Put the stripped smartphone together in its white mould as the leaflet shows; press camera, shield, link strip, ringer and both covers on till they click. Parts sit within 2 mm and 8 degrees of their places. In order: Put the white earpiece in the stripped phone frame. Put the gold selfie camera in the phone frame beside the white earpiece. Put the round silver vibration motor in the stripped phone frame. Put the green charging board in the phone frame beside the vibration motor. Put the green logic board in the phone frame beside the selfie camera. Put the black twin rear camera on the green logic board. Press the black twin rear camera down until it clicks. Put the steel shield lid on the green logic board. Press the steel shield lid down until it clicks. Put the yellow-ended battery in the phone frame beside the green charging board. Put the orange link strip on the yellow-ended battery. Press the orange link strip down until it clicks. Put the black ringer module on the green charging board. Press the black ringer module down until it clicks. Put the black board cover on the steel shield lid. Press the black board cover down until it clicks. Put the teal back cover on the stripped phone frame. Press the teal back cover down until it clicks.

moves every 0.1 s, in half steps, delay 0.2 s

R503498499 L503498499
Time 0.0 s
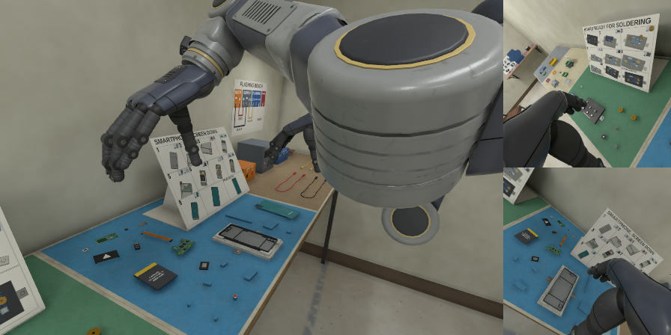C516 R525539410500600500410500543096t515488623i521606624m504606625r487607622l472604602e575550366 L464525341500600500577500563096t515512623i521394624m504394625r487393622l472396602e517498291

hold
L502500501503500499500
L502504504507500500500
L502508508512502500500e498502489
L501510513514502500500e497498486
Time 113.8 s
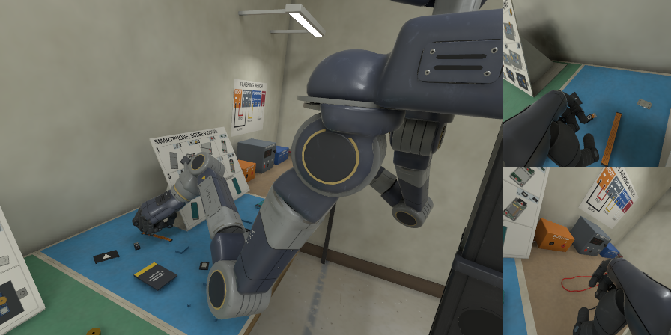C516 R549575507485594530471466590022t517521606i517572608m506544575r490540566l479539560e627576441 L435596413486596522588502547009t517470606i518435607m506456574r490460566l478461560e496582349

L486512491
hold
hold
L501498498
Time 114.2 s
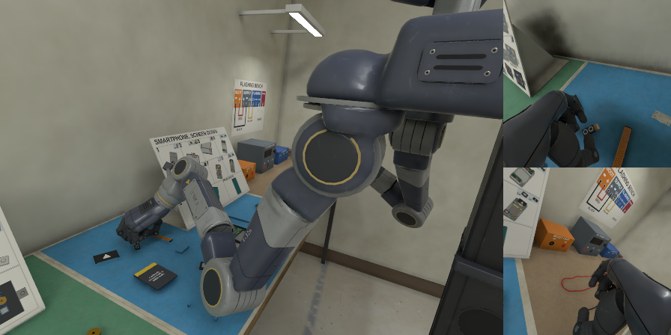C516 R549575507485594530471466590022t517521606i517572608m506544575r490540566l479539560e627576441 L428600410488597521586500551010t517471606i517435608m506456574r490460566l478461560e494581349

hold
L497508493
L490524486500498500500
L488530485
L494522491
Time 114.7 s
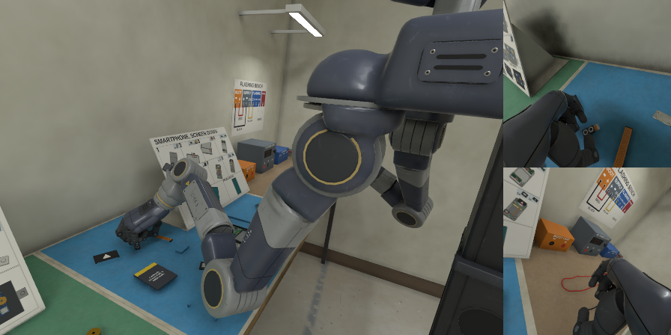C516 R549575507485594530471466590022t517521606i517572608m506544575r490540566l479539560e627576441 L428602409487597521586500551010t517471606i517435608m506456574r490460566l478461560e494581349

L499510497
L501504498
L501500498
hold
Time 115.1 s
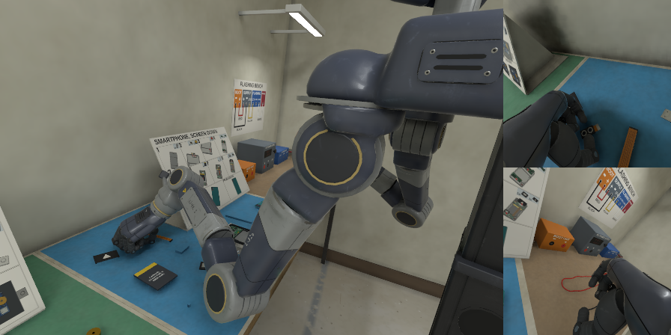C516 R549575507485594530471466590022t517521606i517572608m506544575r490540566l479539560e627576441 L426606408487597521586500551010t517471606i517435608m506456574r490460566l478461560e496582347

hold
Lt501496500i501505500
hold
Lt500496500i500505500
Li501505500
Li501505500
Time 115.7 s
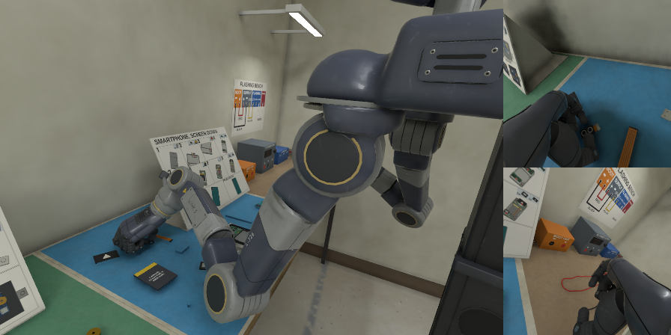C516 R549575507485594530471466590022t517521606i517572608m506544575r490540566l479539560e627576441 L426606408487597521586500551006t518468606i518438608m506456574r490460566l478461560e496582347

Lt500498500i501505500
Lt500500501i499501499
Lt501499499i500502498m500500499r500500499l501500499
Lt501497498i501503498m500500497r500500497l501500497
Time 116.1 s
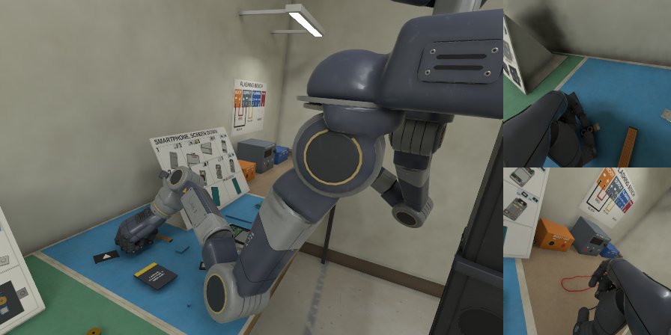C516 R549575507485594530471466590022t517521606i517572608m506544575r490540566l479539560e627576441 L426606408487597521586500551002t517467606i519443609m506456574r490460566l478461560e496582347

Li501503498
L501498498t500496498i501504499m500500497r500500497
L501494498i500505498m500500497r500500497l500500498
L501488498m500500497l500500498
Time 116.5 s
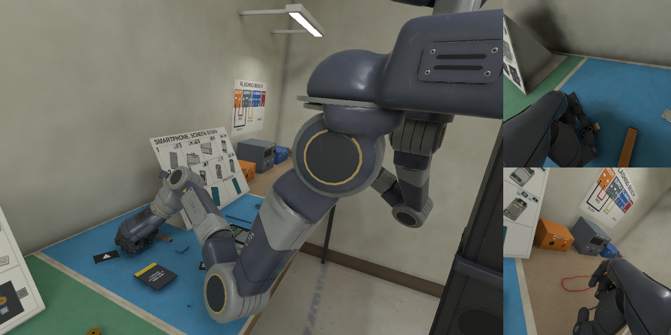C516 R549575507485594530471466590022t517521606i517572608m506544575r490540566l479539560e627576441 L426606408487597521586500551002t518466606i519443608m506456572r490460564l479461557e496582347

L501480498m500500497r500500497l500499498
L501480498m500500497l501499498
hold
Lm500499498r500499498l500499498
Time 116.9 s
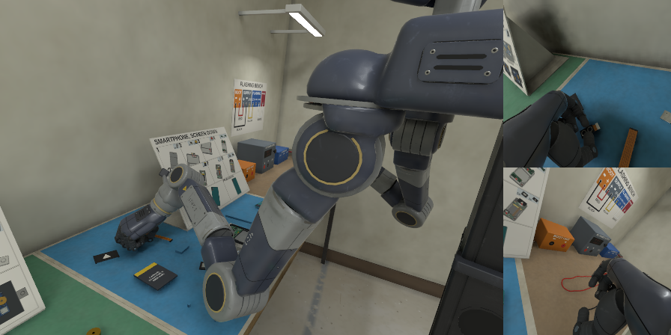C516 R549575507485594530471466590022t517521606i517572608m506544575r490540566l479539560e627576441 L426604408487597521586500551002t518467607i518443608m506456568r490460561l479460555e495581348

hold
hold
L509486501m500500499r500498499
L518472505498506503500e495498497
L531466508496520510500
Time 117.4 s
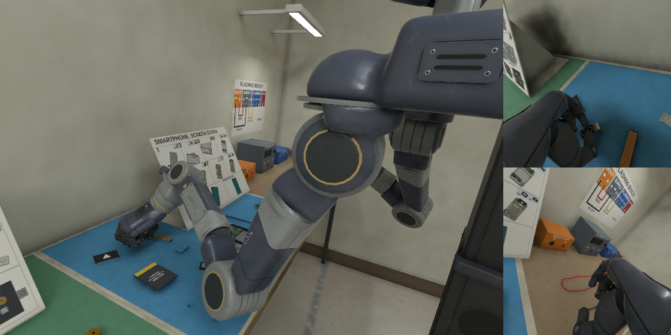C516 R549575507485594530471466590022t517521606i517572608m506544575r490540566l479539560e627576441 L426602408487597521586500551002t518467607i518443608m506455565r490459558l478459552e495581348

L540468509493536512500
L545472512490548515500
L546478513491554518500
L546484510491558518500
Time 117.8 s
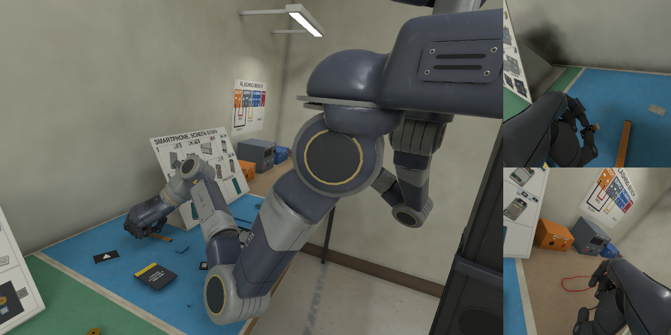C516 R549575507485594530471466590022t517521606i517572608m506544575r490540566l479539560e627576441 L432596410485597520592507538002t518467607i518443608m507455564r490458557l478459552e497582346

L545486512492558516500
L543490511494558517500
L543492511493558519500
L541494510492558516500
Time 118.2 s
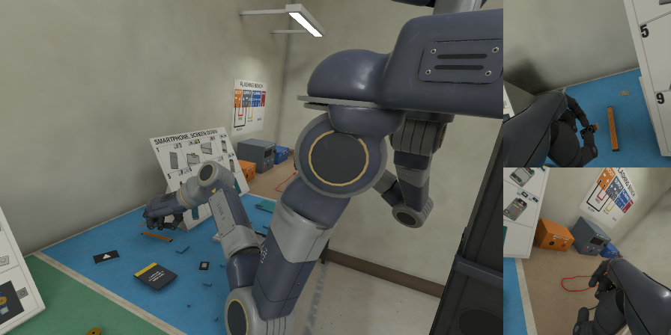C516 R549575507485594530471466590022t517521606i517572608m506544575r490540566l479539560e627576441 L442592413481596520598521495002t518467607i518443608m507455564r490458557l478459552e507587338

L541496510492560516500
L541498510492560516500
L541498510490558515500
L539498510488560511500
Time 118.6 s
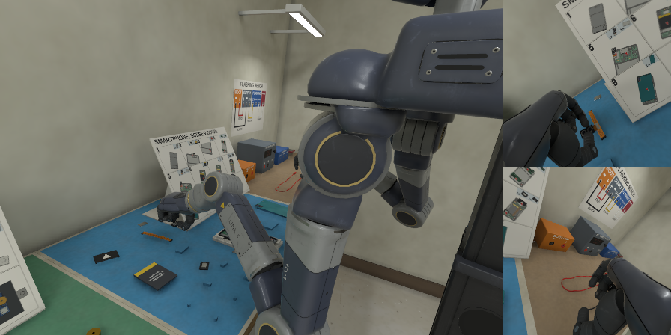C516 R549575507485594530471466590022t517521606i517572608m506544575r490540566l479539560e627576441 L451591416478595524582531452002t518467607i518443608m507455564r490458557l478459552e520589332

L539500510486560508500
L539502510484560506500
L539504510483560504500t499496498
L537504512482560498500e426492501
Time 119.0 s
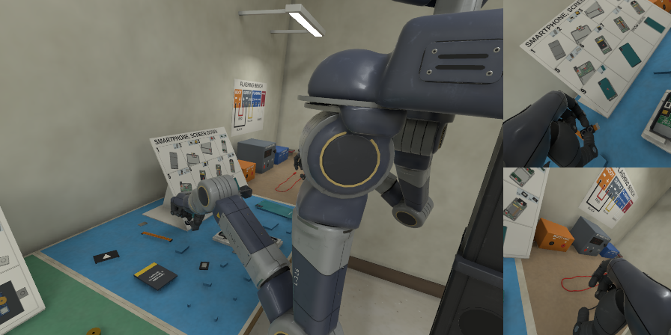C516 R549575507485594530471466590022t517521606i517572608m506544575r490540566l479539560e627576441 L460590418481595525549531419002t518467607i518443608m507455564r490458557l478459552e523589332

L537506512480558494500
L536508511479558489500
L537510512479558484500
L536512514477554481500
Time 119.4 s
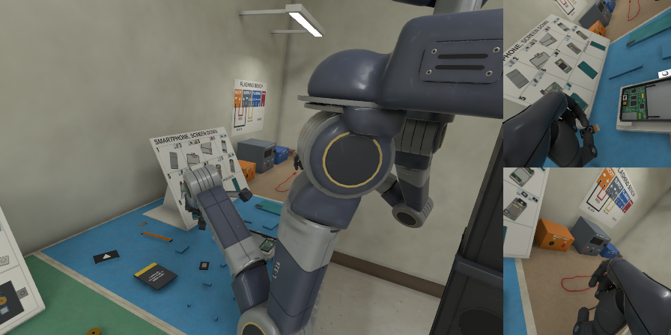C516 R549575507485594530471466590022t517521606i517572608m506544575r490540566l479539560e627576441 L469592421491598518508519402002t517466607i518443608m507455564r490458557l478459552e510587332

L536516514476552478500
L534518514480544475500
L532520513482534477500
L527522510487522483500
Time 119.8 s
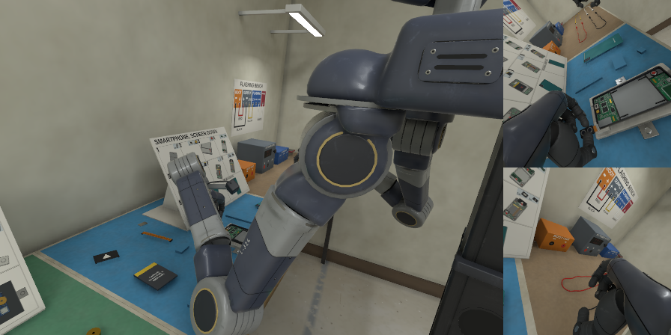C516 R549575507485594530471466590022t517521606i517572608m506544575r490540566l479539560e627576441 L478595424509600501468504406002t517466607i518443608m507455564r490458557l478459552e490580338

L520522506492510490500
L512514500496504495500
hold
hold
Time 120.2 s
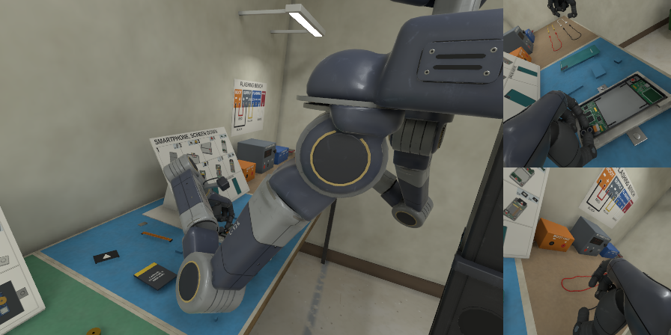C516 R549575507485594530471466590022t517521606i517572608m506544575r490540566l479539560e627576441 L484600426521597488451500413002t517466607i518443608m507455564r490458557l478459552e485576344

hold
L499502497502490501500
L499504497502482501500
L499504497500488500500
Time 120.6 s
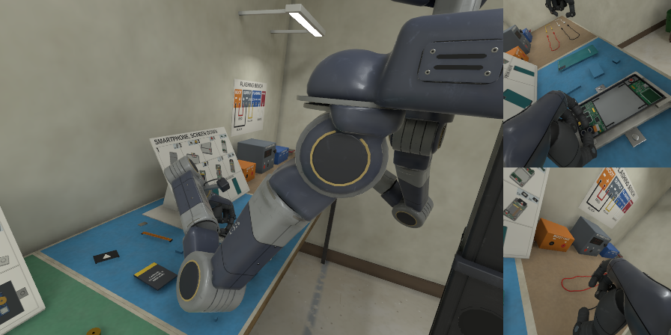C516 R549575507485594530471466590022t517521606i517572608m506544575r490540566l479539560e627576441 L484600426522597488451500413002t517466607i518443608m507455564r490458557l478459552e485576344

L499504497500496500500
hold
L501502498
hold
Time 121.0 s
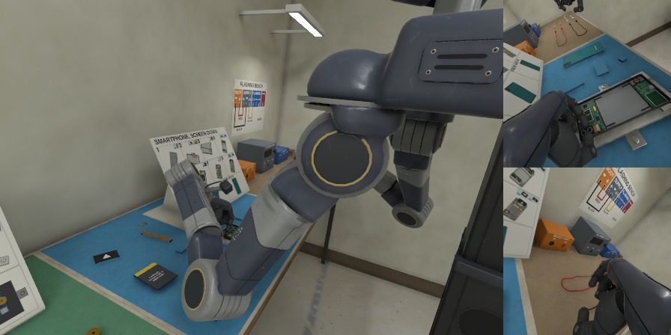C516 R549575507485594530471466590022t517521606i517572608m506544575r490540566l479539560e627576441 L484601426522597490458500409002t517466607i518443608m507455564r490458557l478459552e487578343

hold
hold
Lt500498498i500502499
Lt499500500i500501500
Lt500502500i500498500
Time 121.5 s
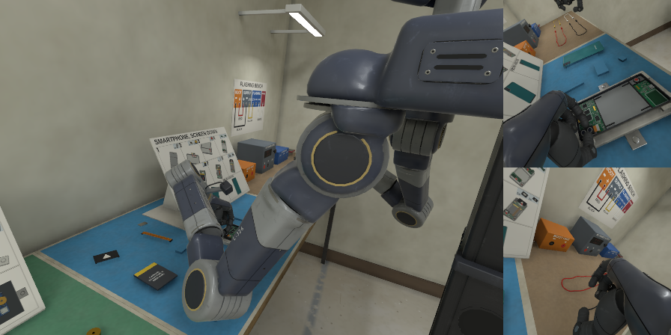C516 R549575507485594530471466590022t517521606i517572608m506544575r490540566l479539560e627576441 L484602426522597490458500409002t517466607i518443608m507455564r490458557l478459552e488578343

Lt500504501i500497500
Lt500505500i499493500m500500501r500500501l500500501
Lt500502500m500501505r500501504l500502503
Lt501500499
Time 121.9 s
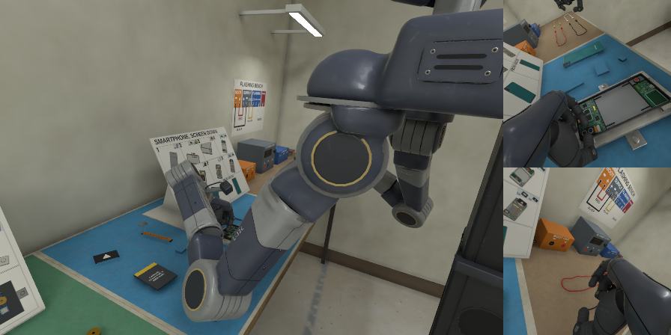C516 R549575507485594530471466590022t517521606i517572608m506544575r490540566l479539560e627576441 L484602426522597490458500409006t516469607i518441608m507455564r490458557l478459552e488578343

Lt501499500m500500506r500501504l501502503
L499496497t501499500i500500499m500500505r500501504l501501502
L499492497i500501499r500501503
L499482494l500500502
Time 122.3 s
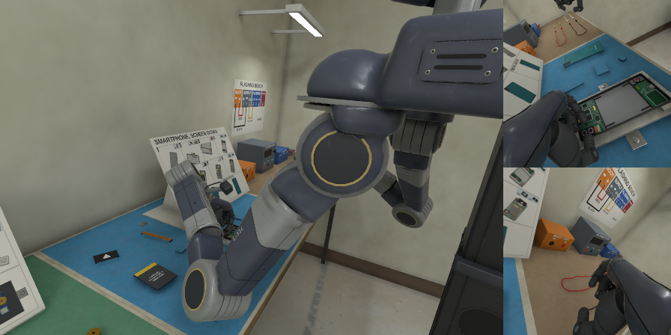C516 R549575507485594530471466590022t517521606i517572608m506544575r490540566l479539560e627576441 L484602426522597490458500409009t517470606i517436609m507456571r491459562l479461556e488578343

L497468486m500500501r499500502
L495468485
L498484492m500500501l500500501
Lr500500501l500500501
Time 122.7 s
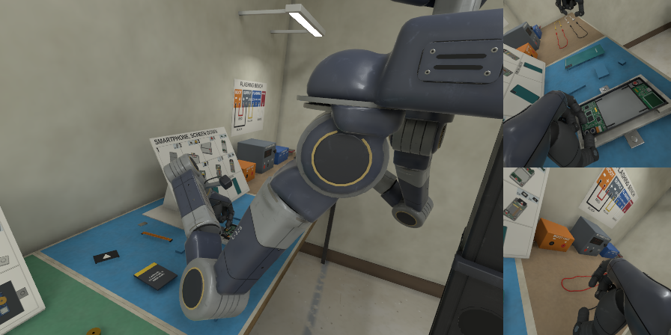C516 R549575507485594530471466590022t517521606i517572608m506544575r490540566l479539560e627576441 L484597424522597490458500409008t517470607i518436608m507457573r490460565l479461558e487578342

hold
L501498498
L500502500t500495500i501505500
L501508503497500501500
L502514504496500502500i501505500
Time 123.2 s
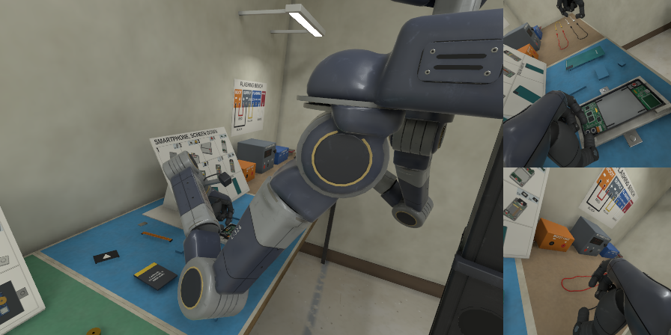C516 R549575507485594530471466590022t517521606i517572608m506544575r490540566l479539560e627576441 L483596424522597490458500409008t518469607i518437608m507457574r490460566l478462559e486577342

L502514504496500502500i500505500
L504514505496500502500i500505500
L502514504496500502500t500499500i500505500
L502512504t500498500i501505500
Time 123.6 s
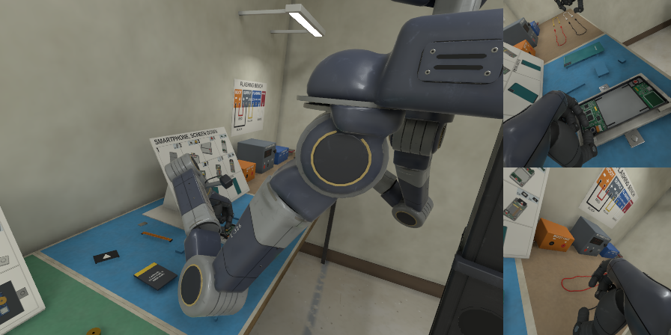C516 R549575507485594530471466590022t517521606i517572608m506544575r490540566l479539560e627576441 L484599425521597487458497409000t518464607i519443608m507457574r490460566l478462559e486577343

L502510501t500497500
L501512498t500497500
L499512497t500496500
L499510497t500496500
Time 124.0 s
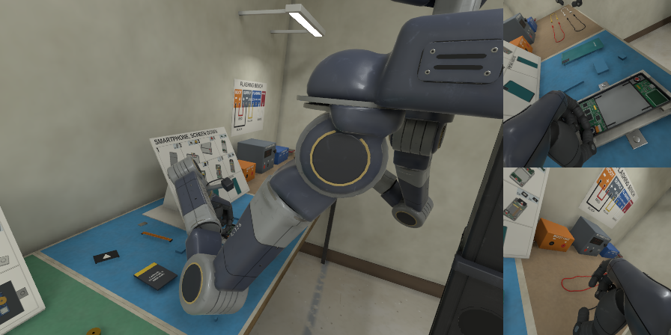C516 R549575507485594530471466590022t517521606i517572608m506544575r490540566l479539560e627576441 L484602426521597485458495409000t518462607i519448608m507457574r490460566l478462559e486577344

Lt500496500
L501502498t500498499i500504498
L501488498t501490493i502511492m500500498r500500498l501499498
L501482498t502482487i504518486m500500497r500500497l501499497
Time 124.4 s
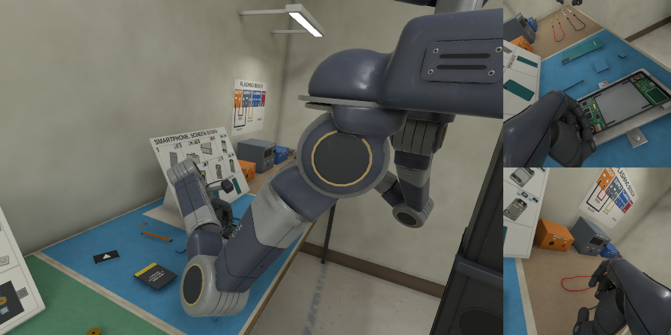C516 R549575507484594530471466590022t517521606i517572608m506544575r490540566l479539560e627576441 L484602426520597486458496409000t518460606i519448608m507457574r490460566l478462559e486577344

L501488498500500500500t503479485i504519485m500500497r500500497
Lm500500497r500500497l501500497
L502498497m500500497r500500497l501500498
Lt502483488i503515488m500500497r500500497l500500498
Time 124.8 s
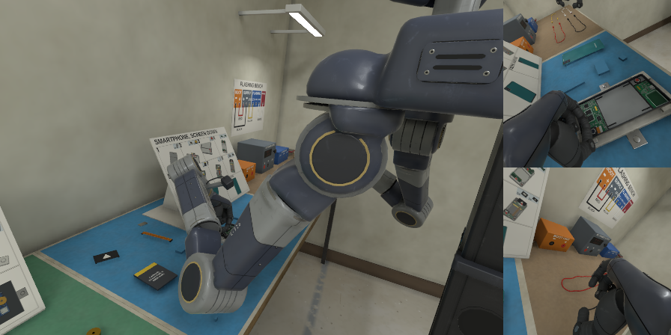C516 R549575507485594530471466590022t517521606i517572608m506544575r490540566l479539560e627576441 L484600426520597485458495409000t518460606i520450607m507457571r490460563l479461556e486577344

L497494498502500501500t502486490i503512491r500500499
L489484495505498503500t501497495i501500496m500500502r500500502l500500501
L477474488511492509500t500510500i499486500m499499504r500499504l500500503e498502480
L466472479520484517500t499514500i498482501r500500504
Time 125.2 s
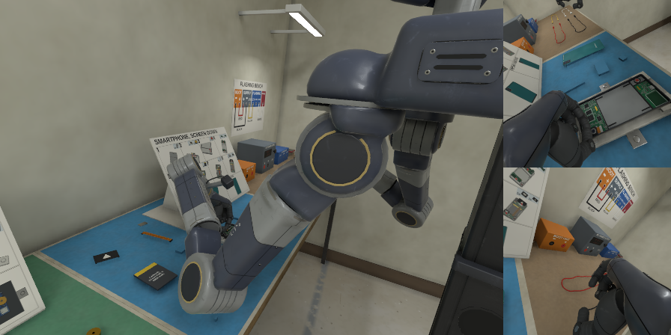C516 R549575507485594530471466590022t517521606i517572608m506544575r490540566l479539560e627576441 L483599426520597486458496409000t518459606i519450607m507456568r490460561l479461554e486577344

L456474472525476523500t499514503m500500504r500500502
L450478466529468525500t499508501r500500502l500500502
L446484466529462525500
L444488469527458524500r500500501l500500502
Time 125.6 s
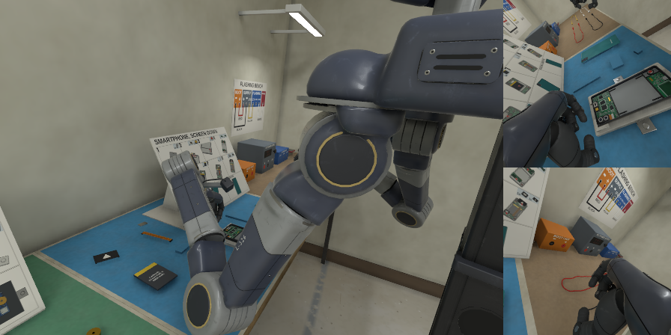C516 R549575507485594530471466590022t517521606i517572608m506544575r490540566l479539560e627576441 L474594422507600504472506404013t517473606i518433608m506456573r490460565l478461557e490580337

L440490476524456522500t501500500i500501500
L438492482521452516500t501499500
L434496492518448509500
L434498503514446500500t500499500i500501500
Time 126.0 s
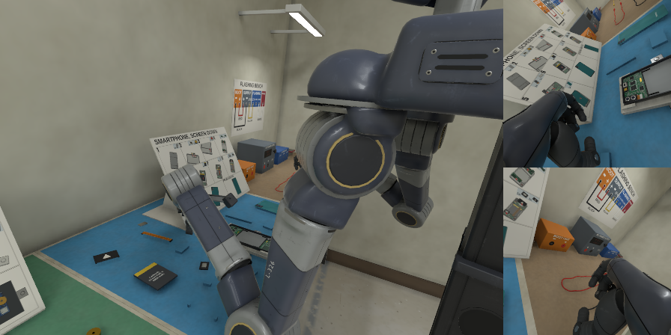C516 R549575507485594530471466590022t517521606i517572608m506544575r490540566l479539560e627576441 L460591417485596522502523403015t517474606i518432608m506456574r490460566l478461559e507587331

L434500515512448489500
L433504526508450479500
L435506535505454473500
L440506542507456467500
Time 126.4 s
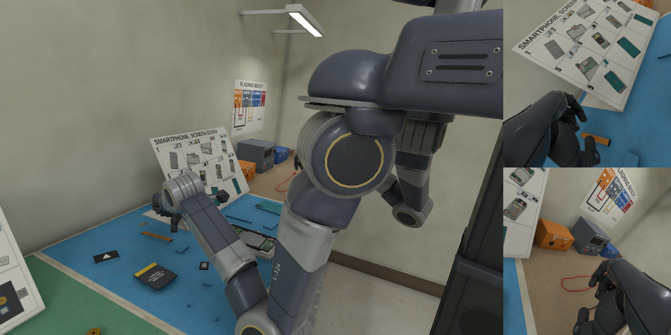C516 R549575507485594530471466590022t517521606i517572608m506544575r490540566l479539560e627576441 L445591418480595524541531414013t518473606i518433608m506456574r490460566l478461559e511588332

L441510548507460462500
L443514552507464459500
L446518551507470459500
L448524548505476463500
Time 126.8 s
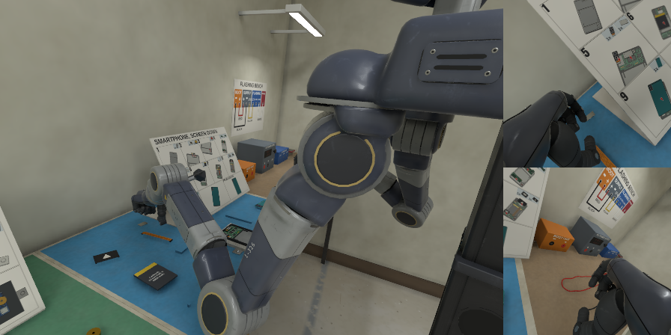C516 R549575507485594530471466590022t517521606i517572608m506544575r490540566l479539560e627576441 L432593428497597525572519433013t517473606i518433608m506456574r490460566l478461559e495582339

L456524539504484472500
L470522526502492485500
L483514513502498494500e480482509
L493504503
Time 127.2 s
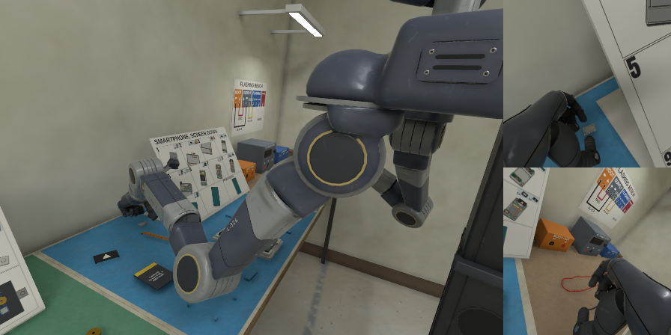C516 R549575507485594530471466590022t517521606i517572608m506544575r490540566l479539560e627576441 L422598438517594529584501446013t517473606i518433608m506456574r490460566l478461559e483574349

hold
hold
hold
hold
L503500499
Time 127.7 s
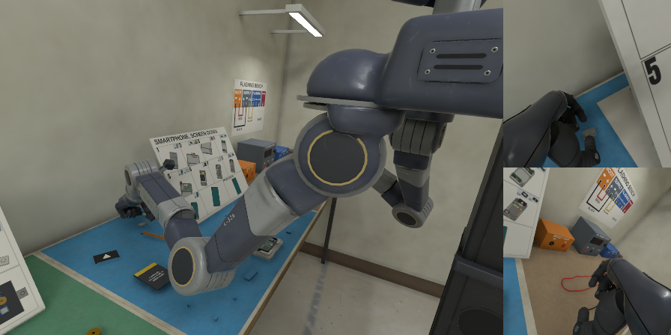C516 R549575507485594530471466590022t517521606i517572608m506544575r490540566l479539560e627576441 L420600439518594529584500446013t517473606i518433608m506456574r490460566l478461559e480572350

hold
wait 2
L494518501500504500500
L489536502500506500500
L492534502
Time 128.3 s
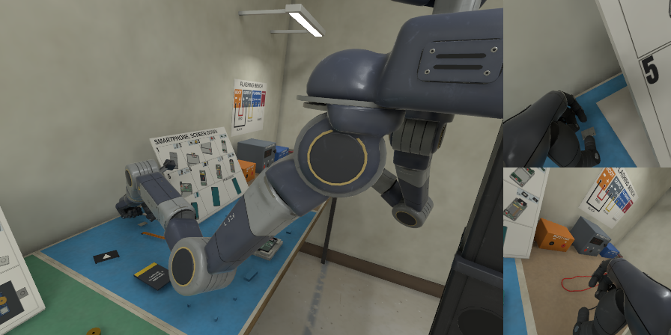C516 R549575507485594530471466590022t517521606i517572608m506544575r490540566l479539560e627576441 L421600439518594529584500446013t517473606i518433608m506456574r490460566l478461559e480572350

L497520501
L501508498
hold
hold
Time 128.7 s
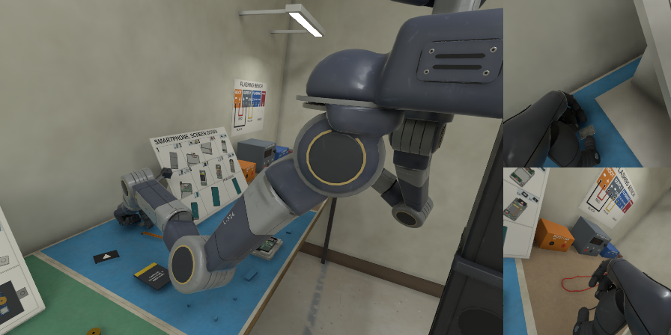C516 R549575507485594530471466590022t517521606i517572608m506544575r490540566l479539560e627576441 L419607440519594528583500444013t517473606i518433608m506456574r490460566l478461559e480572351

hold
Lt500496500i500505500
hold
hold
Lt500497500i501505500
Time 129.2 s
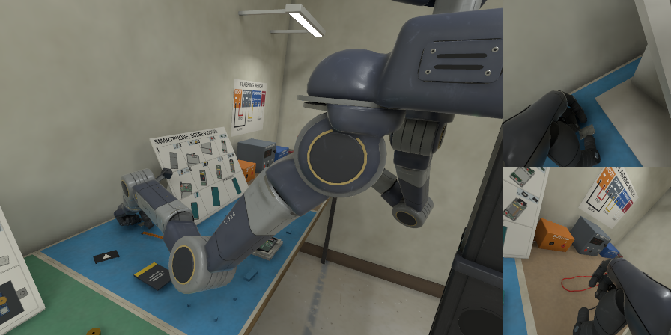C516 R549575507485594530471466590022t517521606i517572608m506544575r490540566l479539560e627576441 L419607440519594528583500444010t518471606i518436608m507456574r490460566l478461559e480572351

hold
Li501505500
Li500502500
Li500502499
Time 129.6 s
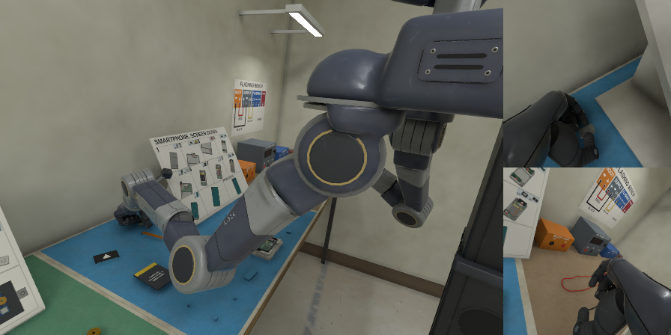C516 R549575507485594530471466590022t517521606i517572608m506544575r490540566l479539560e627576441 L419607440519594528583500444005t518468606i519441608m507456574r490460566l478461559e480572351

Lt500498499i500503498m500500497r500500497l501500497
hold
L501500498t500497498i501505498m500500497r500500497
L501494498m500500497r500500497l500500498
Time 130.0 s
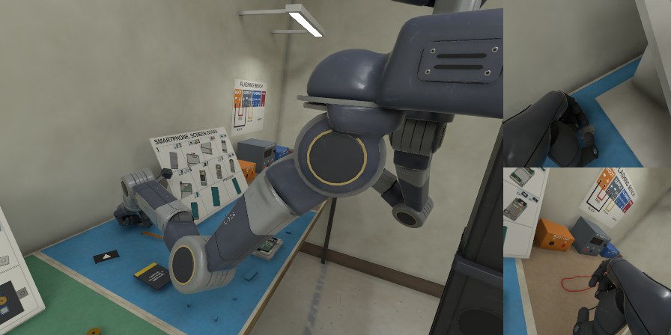C516 R549575507485594530471466590022t517521606i517572608m506544575r490540566l479539560e627576441 L419607440519594528583500444004t518468606i518441608m507456573r490460564l479461558e480572351

L501486498m500500497l500500498
L501478498t499498499i500504498m500500497r500500497l500499498
L501478498t499499499m500500497r500499498
Lm500500499
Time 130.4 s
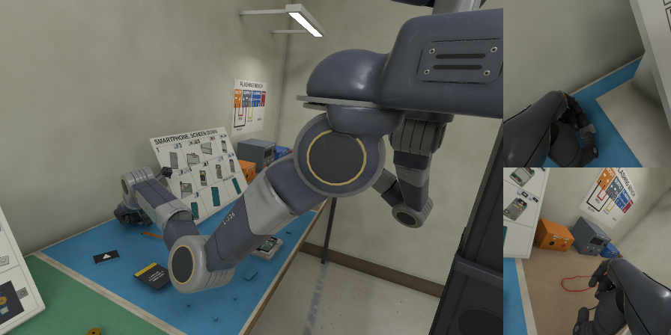C516 R549575507485594530471466590022t517521606i517572608m506544575r490540566l479539560e627576441 L419605440519594528583500444004t518467606i518441608m507456569r490460561l479461555e480571351

hold
Lr500500501
hold
L507492497
L513480494501500503500
